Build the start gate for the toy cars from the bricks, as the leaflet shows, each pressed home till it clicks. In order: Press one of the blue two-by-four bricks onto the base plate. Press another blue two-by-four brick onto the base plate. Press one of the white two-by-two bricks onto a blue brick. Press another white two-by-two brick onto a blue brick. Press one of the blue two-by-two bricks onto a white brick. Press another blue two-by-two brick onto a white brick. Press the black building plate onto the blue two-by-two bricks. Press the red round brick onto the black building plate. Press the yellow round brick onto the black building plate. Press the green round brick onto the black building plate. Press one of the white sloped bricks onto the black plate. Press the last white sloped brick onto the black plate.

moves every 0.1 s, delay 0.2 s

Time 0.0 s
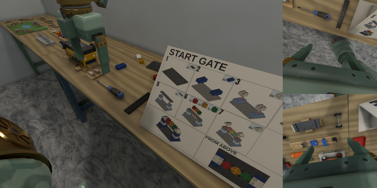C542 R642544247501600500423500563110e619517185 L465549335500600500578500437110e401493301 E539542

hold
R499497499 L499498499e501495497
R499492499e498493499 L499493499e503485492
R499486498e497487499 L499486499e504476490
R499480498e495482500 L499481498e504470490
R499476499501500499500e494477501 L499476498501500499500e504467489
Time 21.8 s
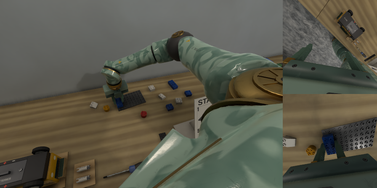C550 R468646359500600501592500539030e532559349 L378547220500600500570500571110e415480160 E455550

hold
hold
R501505499
R501501499499499500513
R500499499
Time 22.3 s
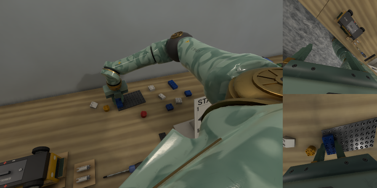C550 R468646359500600500592500539030e532559349 L378547220500600500570500571110e415480159 E455550

hold
hold
R501497500e499495501
R500488500
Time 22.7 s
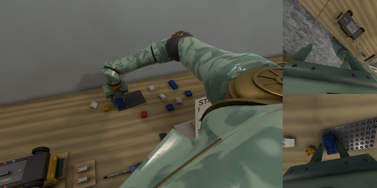C550 R468646358500600500592500540043e532559349 L378547220500600500570500571110e415480159 E455550

R501477500500500500540
R508471498500498500540
R517470496500496500525
R527476493500491500500
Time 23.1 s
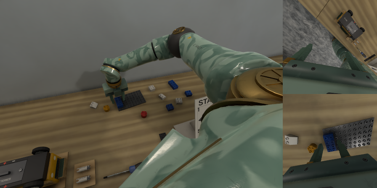C550 R469641358500600500592500540061e534555350 L378547220500600500570500571110e415480159 E455550

R535482491500486500500
R538488489500483500500
R538492489499481500500
R538496490499481499500
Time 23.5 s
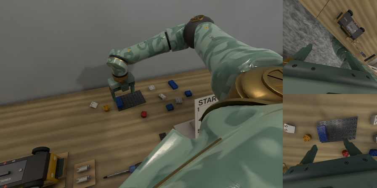C550 R482630355499600501584500554086e551546351 L378547220500600500570500571110e415480159 E455550

R538497491500481499500
R539498492500481500500
R539498495500481500500
R539499498500481500500
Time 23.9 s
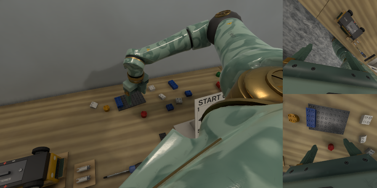C550 R498628351500600500565500576086e567544348 L378547220500600500570500571110e415480159 E455550

R538499503500482500500
R538498509500482499500
R537498514500481499500
R534498519500481500500
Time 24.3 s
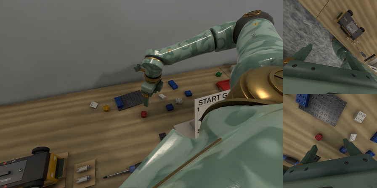C550 R515627351499600500541500591086e583543341 L378547220500600500570500571110e415480159 E455550

R530498523500481500500
R527498527500481499500
R524499531500481499500
R521499533500481500500
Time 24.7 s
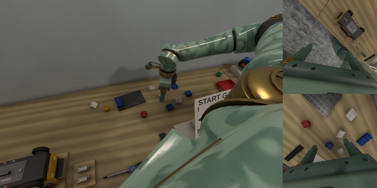C550 R529627360500600500513500599086e591542335 L378547220500600500570500571110e415480159 E455550

R520499534500481500500
R519500534501481500500
R517502533501482500500
R516504532500483500500
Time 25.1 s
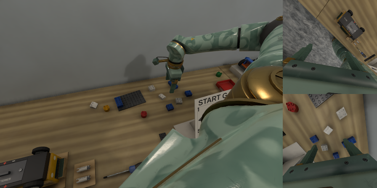C550 R539626374500600499485501599086e591542335 L378547220500600500570500571110e415480159 E455550

R515506529500486500500
R514509525501489500500e488499510
R512512521501493500500
R507512515501496500500
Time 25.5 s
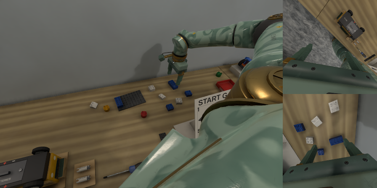C550 R545629388500600499462501592086e587542339 L378547220500600500570500571110e415480159 E455550

R505513508
R503510504501499499500
R501507501
R501504499500500500500
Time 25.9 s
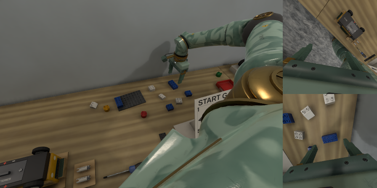C550 R548635394500600500457500590086e582543341 L378548220500600500570500571110e415480159 E455550

hold
R500499500
hold
hold
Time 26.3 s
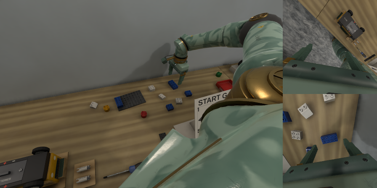C550 R549636394500600500457500590086e582544342 L378548220500600500570500571110e415480159 E455550

hold
R500508498
R500517497
R500520498
R500519499
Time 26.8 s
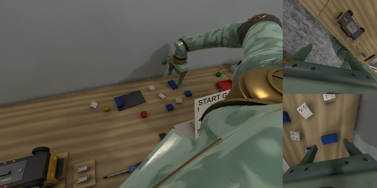C550 R548640393500600500456500590086e581545342 L378548220500600500570500571110e415480159 E455550

R500515499
R500510500
R500507500
R500505499
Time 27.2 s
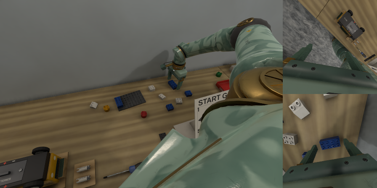C550 R548647393500600500456500590086e577547344 L378548220500600500570500571110e415480159 E455550

R500502500
hold
hold
R501500499500500500460
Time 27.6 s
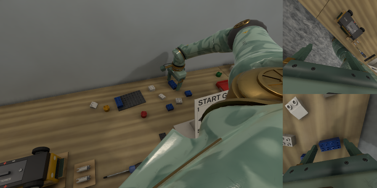C550 R548648393500600500456500590086e576548344 L378548220500600500570500571110e415480159 E455550

R501500499500500500460
R500500500500500500460
R500500500500500500490
R500500500500500500490
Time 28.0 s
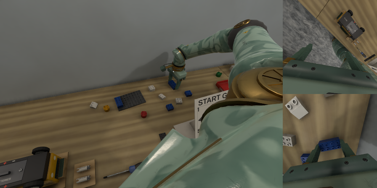C550 R548648393500600500456500590062e577548344 L378548220500600500570500571110e415480159 E455550

R500500500500500500490
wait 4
R500488499
R499477499
R495471498
R491471495
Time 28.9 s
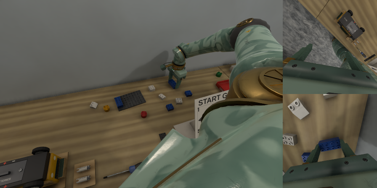C550 R548643393500600500456500590062e579546343 L378548220500600500570500571110e415480159 E455550

R484473493
R477477490500501500500
R471481487
R465484484500501500500
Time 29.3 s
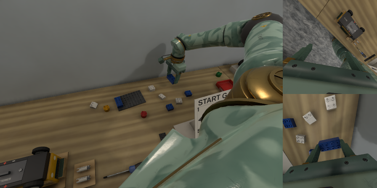C550 R542632390500600500457500590062e583543341 L378548220500600500570500571110e415480159 E455550

R459490482499501500500
R455494480
R453497479500501501500e476496512
R453500479500502501500
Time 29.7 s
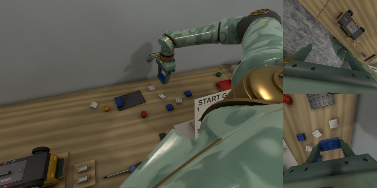C550 R524627382501600500458500591062e578542344 L378548220500600500570500571110e415480159 E455550

R456504480
R461508482
R468512486500501500500
R477517489
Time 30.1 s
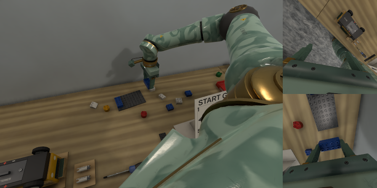C550 R505628374500600500460500592062e565541349 L378547220500600500570500571110e415480159 E455550

R487521493
R494523496500500501500
R498520499
R500515500
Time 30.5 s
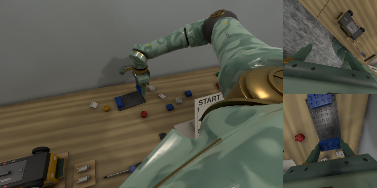C550 R498637370500600500461500592062e557546351 L378547220500600500570500571110e415480159 E455550

R500510500
R500506500
R500503500
hold
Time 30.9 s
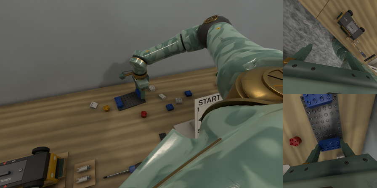C550 R498642370500600500461500592062e555548351 L378547220500600500570500571110e415480159 E455550

hold
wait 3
R503495501
R507491502
R510492504
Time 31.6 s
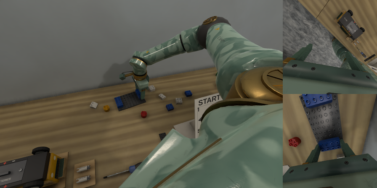C550 R498642371500600500461500592062e556548350 L378548220500600500570500571110e415480159 E455550

R511496504
R510498504
R508499503
hold
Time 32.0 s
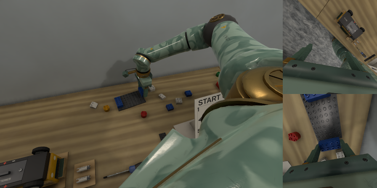C550 R502640372500600500461500592062e560547350 L378547220500600500570500571110e415480159 E455550

hold
hold
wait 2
R493501497
R486502494
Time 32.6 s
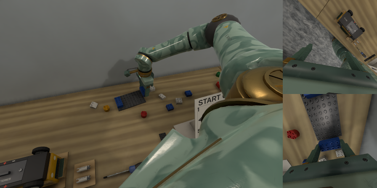C550 R503640373500600500461500592062e561547350 L378547220500600500570500571110e415480159 E455550

R487504494
R492506496
R497507498
R499505499
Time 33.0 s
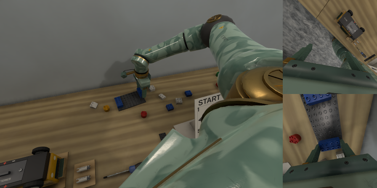C550 R499641371500600500461500592062e556548350 L378548220500600500570500571110e415480159 E455550

R500502500
hold
hold
hold
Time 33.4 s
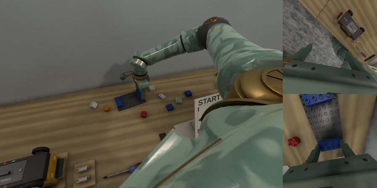C550 R498643371500600500461500592062e556549350 L378547220500600500570500571110e415480159 E455550

hold
R501501500
R501502500
R500502500
R500502500
R500503500
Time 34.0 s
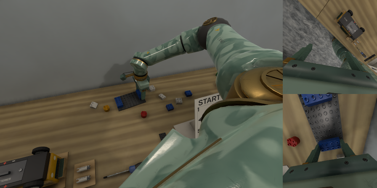C550 R498644371500600500461500592062e555549350 L378547220500600500570500571110e415480159 E455550

R500503500
R500502500
R500502500
R501505499
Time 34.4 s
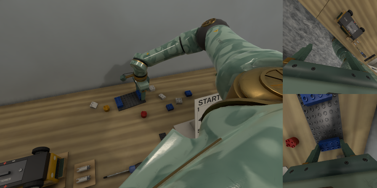C550 R498645371500600500461500592062e555550350 L378547220500600500570500571110e415480159 E455550

R501509499
R501512499
R501513499
R501512499
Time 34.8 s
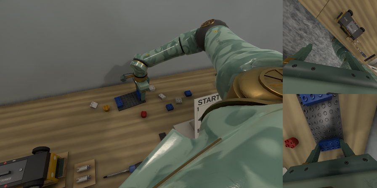C550 R498646371500600501461499592063e554551351 L378548220500600500570500571110e415480160 E455550

hold
hold
R501506499
R501501499500500500513
R501500499
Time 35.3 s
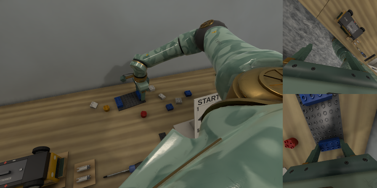C550 R498646371500600500461500592062e554551351 L378548220500600500570500571110e415480160 E455550

hold
hold
R500497500
R500489501
